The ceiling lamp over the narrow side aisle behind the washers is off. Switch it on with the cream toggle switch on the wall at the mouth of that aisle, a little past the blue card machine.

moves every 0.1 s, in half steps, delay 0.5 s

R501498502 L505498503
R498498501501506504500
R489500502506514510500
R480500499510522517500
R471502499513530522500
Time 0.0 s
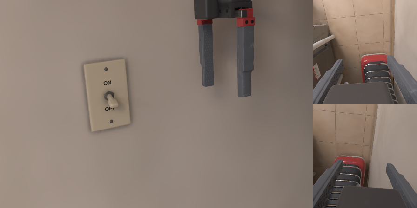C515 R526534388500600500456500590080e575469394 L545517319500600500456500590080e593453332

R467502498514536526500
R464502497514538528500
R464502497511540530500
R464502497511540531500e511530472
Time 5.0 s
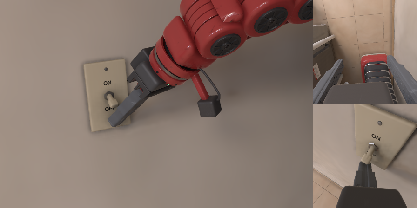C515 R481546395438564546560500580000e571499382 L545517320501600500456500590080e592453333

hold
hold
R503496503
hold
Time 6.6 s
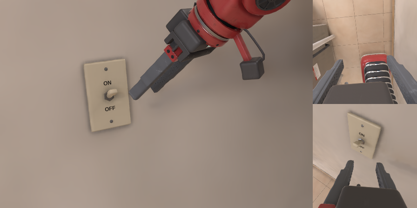C515 R497533392438564545559500581048e584497379 L545517319501600500456500590080e593453332

hold
hold
R503498505500500500500
hold
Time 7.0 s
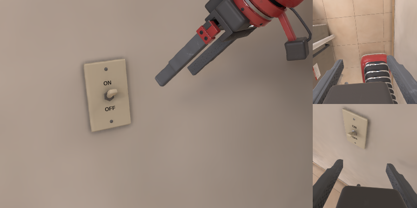C515 R508528389437564545559501581080e591502382 L545517319501600500456500590080e593453332

hold
hold
hold
hold
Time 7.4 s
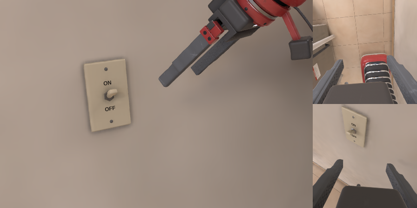C515 R509528389438564545559500581080e591503381 L545517319501600500456500590080e593453332

hold
hold
hold
hold
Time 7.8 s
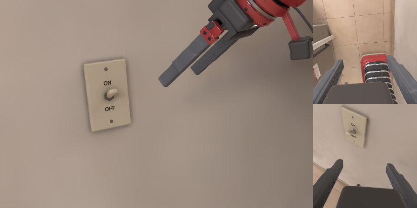C515 R509528389438564545559500581080e591503382 L545517320501600500456500590080e593453333

hold
hold
hold
hold
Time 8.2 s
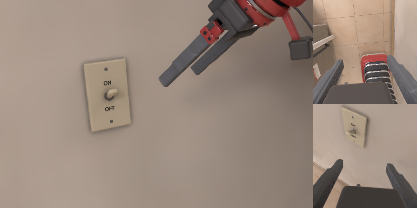C515 R509528389438564545559500581080e591503382 L545517319501600500456500590080e593453333

hold
hold
hold
hold
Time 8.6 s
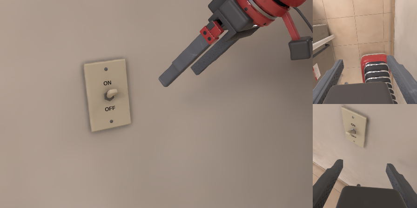C515 R509528389438564545559500581080e591503382 L545517319501600500456500590080e593453333

done
